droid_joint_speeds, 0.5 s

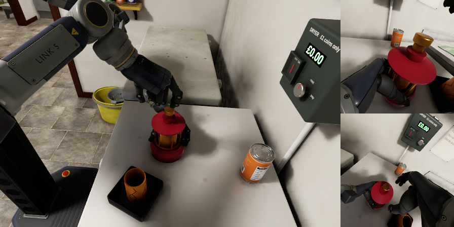R joints 34 69 -80 104 38 -83 72, 526 -71 235, 4 16 -99, 100 -9 3, 66, tips 14 6 124, 23 88 125, 6 88 125, -10 40 65, -22 40 57. L joints 29 57 -110 64 41 -1 87, 562 -36 39, -4 -77 -64, -100 4 1, 96, tips 16 12 123, 21 -99 126, 5 -106 125, -11 -103 122, -28 -97 106. Torso joints 693. Base. Camera 565 -485 556, -1 75 -66, 100 5 5

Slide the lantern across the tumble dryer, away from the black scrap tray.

[0.55, -0.29, -0.06, 0.45, -0.13, 0.14, 0.18, 0.28, 0.000, 0.000, 0.000, 0.000, 0.000, 0.000, 0.000, 0.000, 0.000, 0.000, 0.000, 0.000, 0.002, 0.000, 0.003, -0.38, 0.37, -0.55, -0.56, 0.22, 0.53, 0.60, 0.11, 0.000, 0.000, 0.000, 0.000, 0.000, 0.000, 0.000, 0.000, 0.000, 0.000, 0.000, 0.000, 0.000, 0.000, 0.000, 0.001, 0.000, 0.000, 0.000]
